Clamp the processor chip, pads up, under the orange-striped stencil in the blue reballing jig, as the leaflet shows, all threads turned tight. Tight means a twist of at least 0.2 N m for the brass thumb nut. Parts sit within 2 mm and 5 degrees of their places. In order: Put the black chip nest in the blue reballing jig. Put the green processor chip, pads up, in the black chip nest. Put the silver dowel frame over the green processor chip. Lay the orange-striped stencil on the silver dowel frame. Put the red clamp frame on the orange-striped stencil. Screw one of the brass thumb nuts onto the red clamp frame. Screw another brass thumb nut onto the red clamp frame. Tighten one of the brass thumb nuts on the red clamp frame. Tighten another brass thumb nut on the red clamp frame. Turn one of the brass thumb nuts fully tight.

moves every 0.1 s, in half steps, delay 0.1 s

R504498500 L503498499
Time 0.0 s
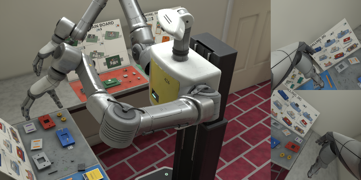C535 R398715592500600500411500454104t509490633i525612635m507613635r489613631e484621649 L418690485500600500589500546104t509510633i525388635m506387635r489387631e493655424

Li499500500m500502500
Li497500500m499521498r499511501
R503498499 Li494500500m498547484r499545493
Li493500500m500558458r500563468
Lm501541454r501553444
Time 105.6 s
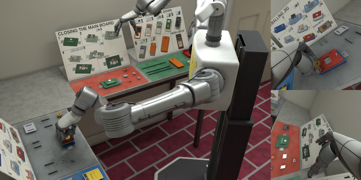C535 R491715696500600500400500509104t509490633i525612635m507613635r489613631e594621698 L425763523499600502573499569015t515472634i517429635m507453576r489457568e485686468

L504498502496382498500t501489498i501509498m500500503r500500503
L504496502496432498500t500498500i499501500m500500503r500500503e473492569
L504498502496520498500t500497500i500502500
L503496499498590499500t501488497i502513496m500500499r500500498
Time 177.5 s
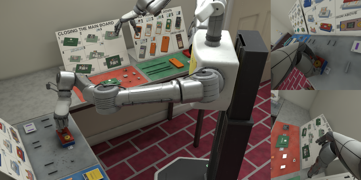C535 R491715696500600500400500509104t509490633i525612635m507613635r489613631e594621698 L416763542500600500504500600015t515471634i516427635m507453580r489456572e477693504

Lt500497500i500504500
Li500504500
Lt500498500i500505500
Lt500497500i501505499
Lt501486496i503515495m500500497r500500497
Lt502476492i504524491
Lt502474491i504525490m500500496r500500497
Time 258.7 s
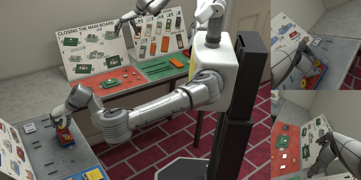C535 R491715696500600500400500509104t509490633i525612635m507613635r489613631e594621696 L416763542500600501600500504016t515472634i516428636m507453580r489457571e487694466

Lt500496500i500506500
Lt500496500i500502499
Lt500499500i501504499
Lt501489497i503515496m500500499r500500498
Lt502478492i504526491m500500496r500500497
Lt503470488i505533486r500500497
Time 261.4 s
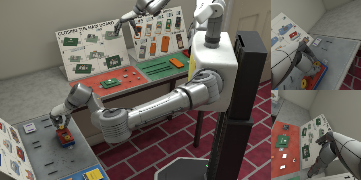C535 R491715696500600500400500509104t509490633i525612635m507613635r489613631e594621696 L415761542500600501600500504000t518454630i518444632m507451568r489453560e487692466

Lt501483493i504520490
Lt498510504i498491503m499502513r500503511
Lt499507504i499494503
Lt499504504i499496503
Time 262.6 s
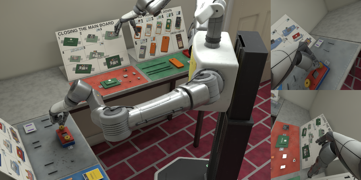C535 R491715696500600500400500509104t509490633i525612635m507613635r489613631e594621696 L416757542500600501599500510000t518455634i518445635m506453578r489456569e486691467

L501496498500464500500t501497499i501504499m500500497r500500497
L503496499498464499500t500498499i500501500m500500497r500500497
L504494502498462499500r500499498e482498540
L502494501498462499500t501495498i501503499m500499499
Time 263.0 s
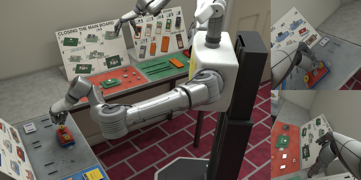C535 R491715696500600500400500509104t509490633i525612635m507613635r489613631e594621696 L416757541500600501595500532000t517457635i518445636m506453575r489456566e484692471

L503494499499464502500
L503496499500466500500
L503496499498468499500t501497499i500501500m500500501r500500501
L501496498498474499500i500500499m500500502r500501502
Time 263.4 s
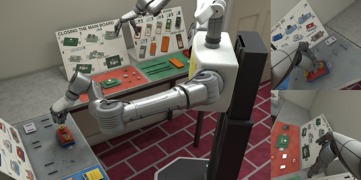C535 R491715696500600500400500509104t509490633i525612635m507613635r489613631e594621695 L416756542500600501582500558000t517458634i519445635m506452574r489455565e481693479

L500496500498482499500r500501503
L503498499500490500500t501495498i500501499r500500501
Lt501497499i500499500r500500501
Lm500501501
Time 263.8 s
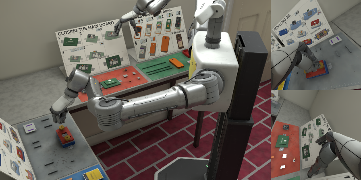C535 R491715696500600500400500509104t509490633i525612635m507613635r489613631e594621695 L416756542500600500574500567000t517458634i519446635m506452576r489456567e480694482

L501498498t501496499i500499500
Lm500500501
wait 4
Lt501497499i500497501
Lt499507501i499487503m500500507
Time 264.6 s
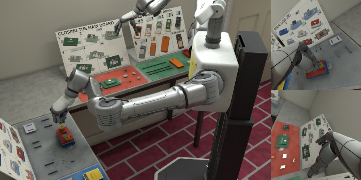C535 R491715696500600500400500509104t509490633i525612635m507613635r489613631e594621695 L416756542500600500575500567000t517459634i519446635m506453577r489456568e480694482

Lt496522502i500465504m499493531r500500501
Lt493543501i503450500m499467552r500500502
Lt493546497i505455496m500441547r500500503
Li505477496m501448525
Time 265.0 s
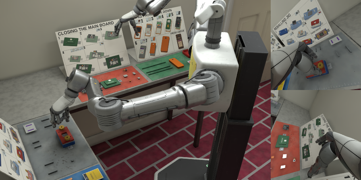C535 R491715696500600500400500509104t509490633i525612635m507613635r489613631e594621695 L416756542500600500575500567053t512489637i520404639m505436622r489456569e480694482

Li505488497
Lm501486500
Lt500501500i502494498
hold
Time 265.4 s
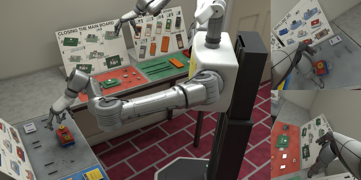C535 R491715696500600500400500509104t509490633i525612635m507613635r489613631e594621695 L416756542500600500575500567104t509511633i526388635m507391635r489456571e480694482

Lt501494501i500501500m500505500
Lt501490501i500504500m500510500
Lt502488501i500507500m500512500
Lt502489500i500506499m500511500
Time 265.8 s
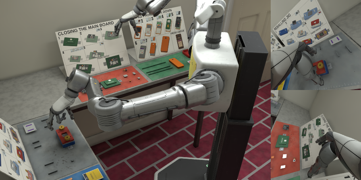C535 R491715696500600500400500509104t509490633i525612635m507613635r489613631e594621695 L416756542500600500575500567092t510504634i525395637m507396635r489456571e480694482

Lt502489500m500511500
Lt502489500i500504499m500511500
Lt502489500i500507499m500511500
Lt502489500i500510500m500511500
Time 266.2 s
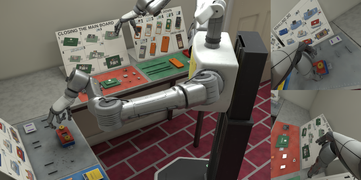C535 R491715696500600500400500509104t509490633i525612635m507613635r489613631e594621695 L416756542500600500575500567068t512490634i525401636m507410635r489456571e480694482

Lt502490500i500510500m500510500
Lt501492500i500510500m500505500
Lt500498500i500511500m500504500
Lt500498500i500505500
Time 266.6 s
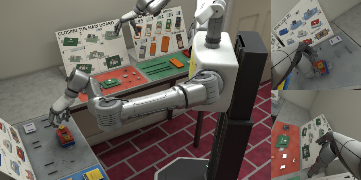C535 R491715696500600500400500509104t509490633i525612635m507613635r489613631e594621695 L416756542500600500575500567044t514478634i525416635m507420635r489456571e480694482

Li500505500
Lt500497500i500501500m500502500
Lt500501500m500499500
Lt499500500i500501500m501500500
Li500502500m500499500
Lt500499500
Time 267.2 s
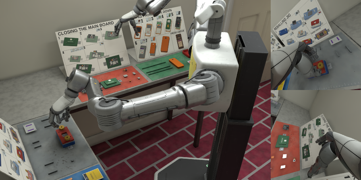C535 R491715696500600500400500509104t509490633i525612635m507613635r489613631e594621695 L416756542500600500575500567040t514478634i525420635m507422635r489456571e480694482

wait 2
L502508496
L502520496
L502528496
L502528496
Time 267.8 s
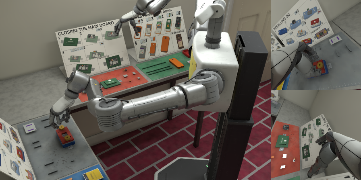C535 R491715696500600500400500509104t509490633i525612635m507613635r489613631e594621695 L416758542500600500575500567039t514477634i525422635m507422635r489456571e481695482

L503522497
L503516497
L501508498
hold
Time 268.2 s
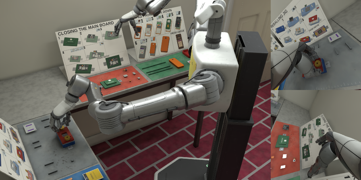C535 R491715696500600500400500509104t509490633i525612635m507613635r489613631e594621695 L416763542500600500575500567039t514477634i525422635m507422635r489456571e481698482

hold
Lt500499500i500502500m500502500
Lt501496500i500504500m500504500
Lt500493499m500503499r500500499
Lt500499500i500501500m500501500r500500501
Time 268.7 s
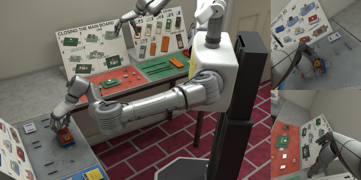C535 R491715696500600500400500509104t509490633i525612635m507613635r489613631e594621695 L416763542500600500575500567036t514476634i525424635m507424635r489456571e481698482

Lt500499500i500501500m500501500
Lt500493499i500505499m500504499r500500499
Lt500501500i500501500m500501500r500501500
Lt500499500i500503500m500503500
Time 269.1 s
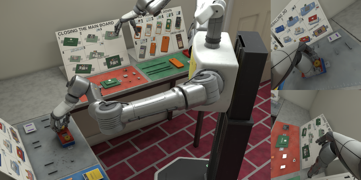C535 R491715696500600500400500509104t509490633i525612635m507613635r489613631e594621695 L416763542500600500575500567025t515469633i525429635m507428634r489456571e481698482

Lt500499501i500503501m500503501r500500501
Li500504500
Lt501497500i500505500m500504500
Lt501496500i500501500m500505500
